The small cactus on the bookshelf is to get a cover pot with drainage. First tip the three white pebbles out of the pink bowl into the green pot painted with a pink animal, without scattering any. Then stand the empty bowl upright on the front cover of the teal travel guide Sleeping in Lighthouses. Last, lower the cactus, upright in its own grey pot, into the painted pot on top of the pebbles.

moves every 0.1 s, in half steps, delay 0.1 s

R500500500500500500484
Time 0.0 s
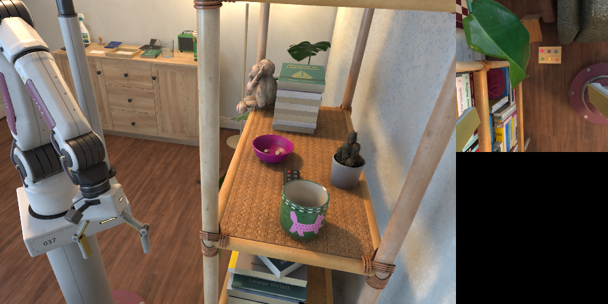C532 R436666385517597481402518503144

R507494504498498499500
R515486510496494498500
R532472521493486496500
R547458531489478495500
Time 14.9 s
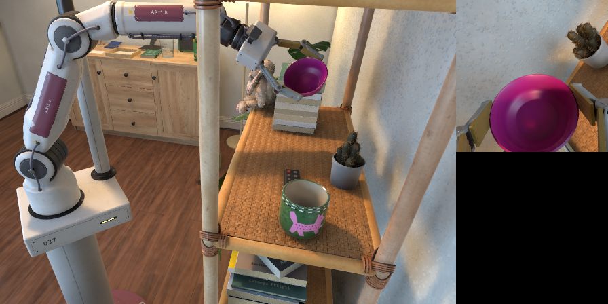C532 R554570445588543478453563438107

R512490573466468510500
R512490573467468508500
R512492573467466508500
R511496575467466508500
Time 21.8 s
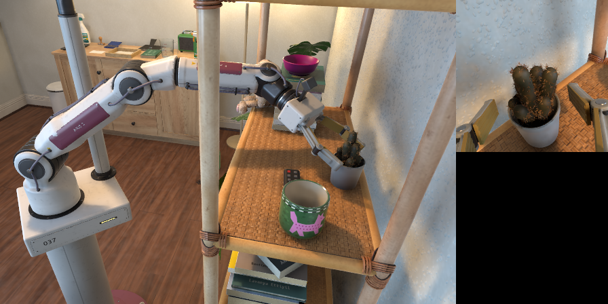C532 R574603406565541436430500429100

hold
hold
hold
hold
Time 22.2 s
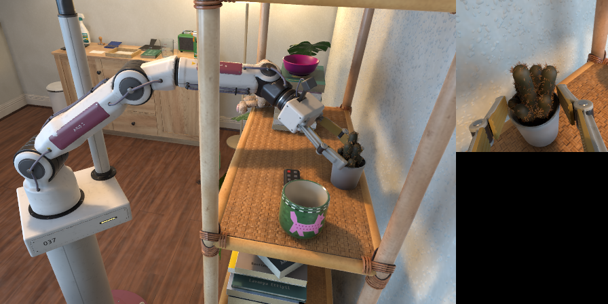C532 R574603406565541436430500429072

R500500500500500500496
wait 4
R500488500
R500474500
R492452494500498500500
R483434485500496500500
R467420468498494499500
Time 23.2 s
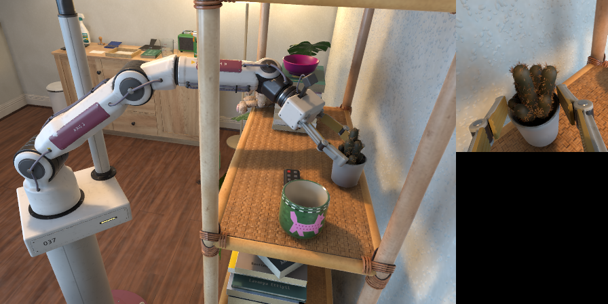C532 R573600406565541436430500428072

R455416452
R441420439
R435430434
R430440426
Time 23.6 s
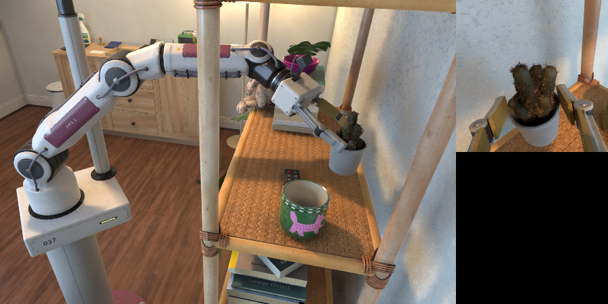C532 R567587399567540438432500427072

R425452422500502500500
R422468418
R421484418500504500500
R426502420
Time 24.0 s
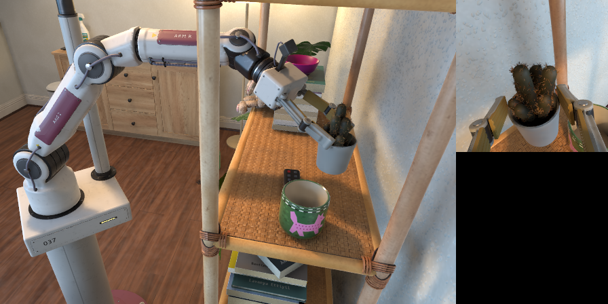C532 R555578386567540438432500427072

R433514428
R447516444
R460510460
R476504477
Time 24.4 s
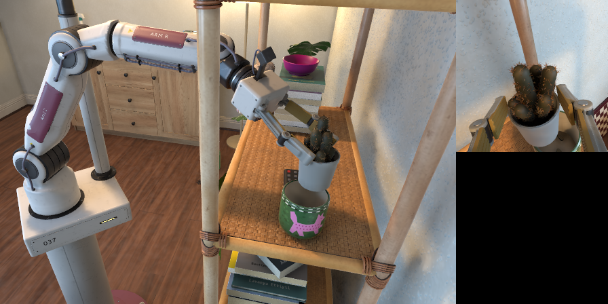C532 R543579373566540437431500428072

hold
hold
hold
hold
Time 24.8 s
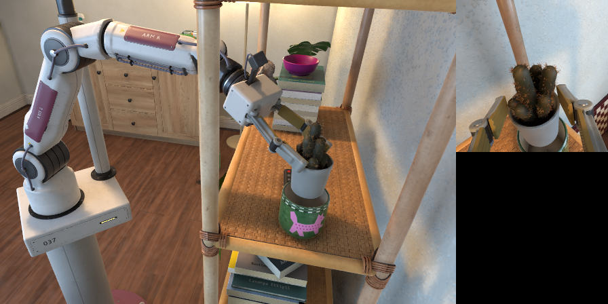C532 R540580370566540437431500428072

R499510502
R499522502
R499540502
R499552502
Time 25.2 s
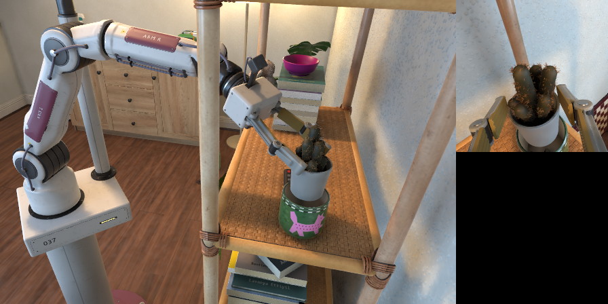C532 R540582370566540437431500428072

R499560502
R499560502
R500550500502500501500
R500538500
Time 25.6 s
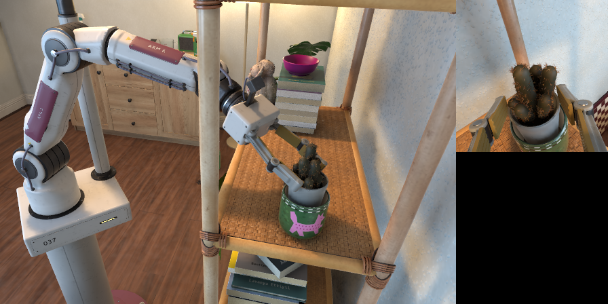C532 R540592371566540437431500428072

R500528500
R500522500
hold
hold
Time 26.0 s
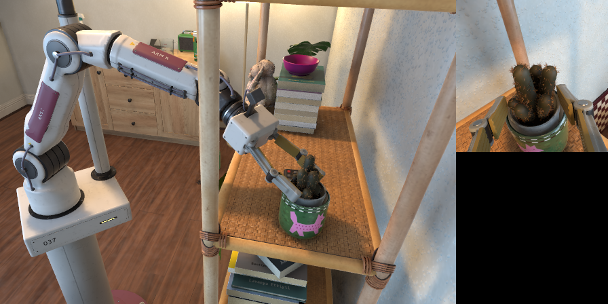C532 R540597371566541437431500428072

hold
hold
R500500500500500500534
hold
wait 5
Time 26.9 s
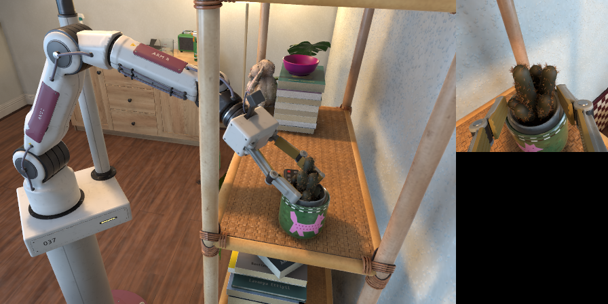C532 R540598371566541437431500428072

hold
hold
hold
R496498504
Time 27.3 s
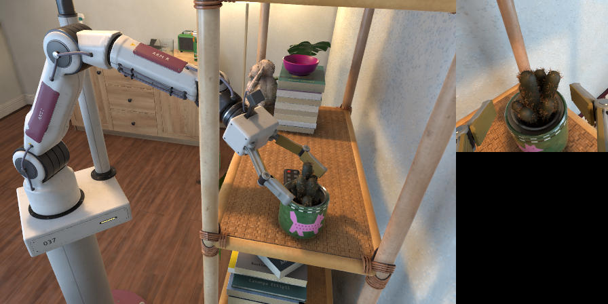C532 R540597371566541437431500428106

R487494512
R475486523
R461478537
R448476550
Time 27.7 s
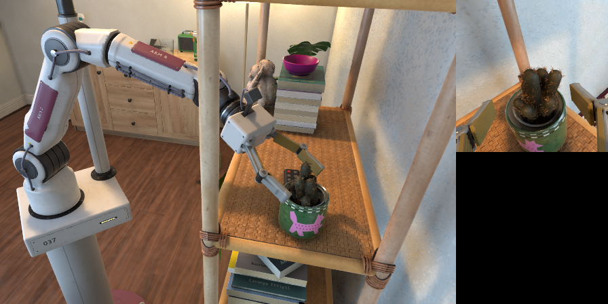C532 R538596372566541437431500428106

R435476563
R430482568500500500500
R431488566
R443494556
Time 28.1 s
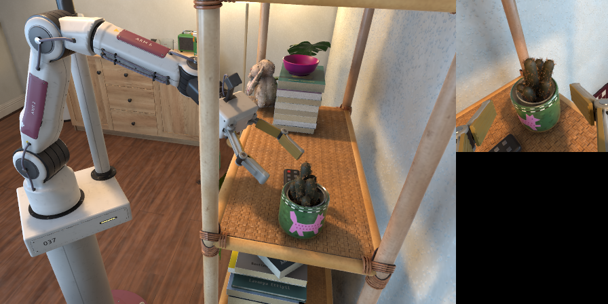C532 R528592382566540437431500428106

R457496541
R473498527
R485500512
hold
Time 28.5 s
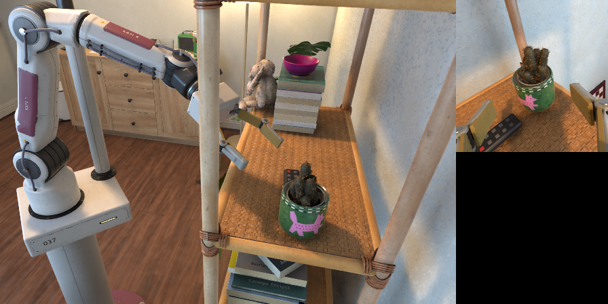C532 R520591390566540437431500428106

hold
hold
hold
hold
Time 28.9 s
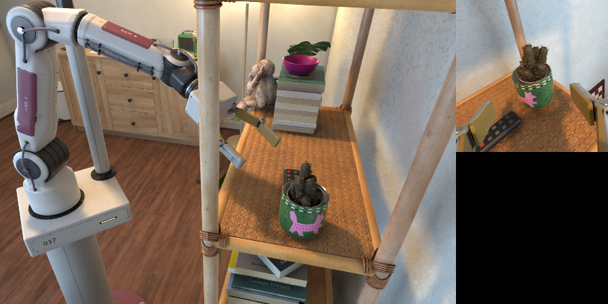C532 R519591390566541437431500428106

hold
hold
hold
hold
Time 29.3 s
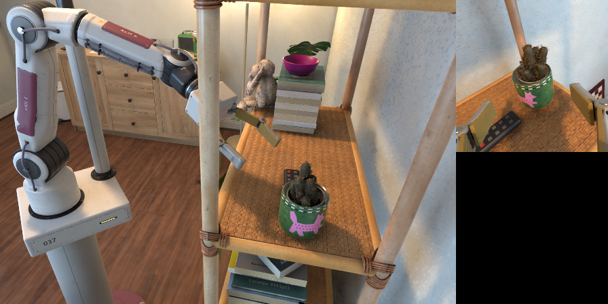C532 R519591390566541437431500428106

hold
hold
hold
hold
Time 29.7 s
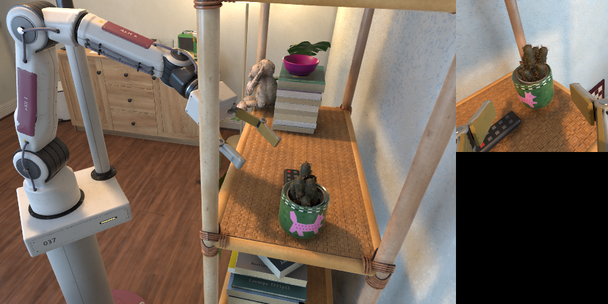C532 R519591390566541437431500428106

done
